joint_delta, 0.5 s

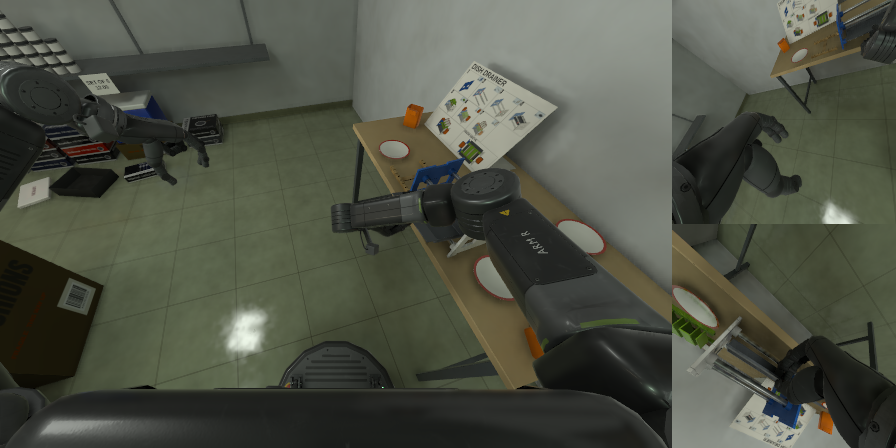R joints 78 9 -119 75 46 -108 -35, 499 -219 99, 38 -91 15, 5 -15 -99, 0, tips 15 40 124, 23 53 124, 6 54 124, -10 43 56, -21 39 53. L joints 60 66 -37 102 86 -78 -7, 480 337 292, 0 0 -100, -82 57 0, 61, tips 15 -9 124, 23 -85 125, 6 -84 125, -10 -40 66, -22 -39 59. Torso joints 306. Base. Head 0 52. Camera 83 2 628, 59 0 -81, 0 -100 0

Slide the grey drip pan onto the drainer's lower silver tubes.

R506560468484476574474500t501520491i500495498m500494498r500500500l501500500 L499501500500501501499501t500501500i500499500m500500500r500500500l500500500 B500500500 E500499
